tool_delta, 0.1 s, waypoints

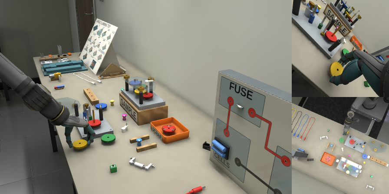R -222 500 779, 0 100 0, 91 0 42, 43, tips 13 10 105, 18 67 106, 4 66 106. Base. Camera 1321, 0 40 92, 100 1 0

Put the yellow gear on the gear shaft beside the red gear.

R500500499500500500484t500511498i500494499m500498500 B500500500
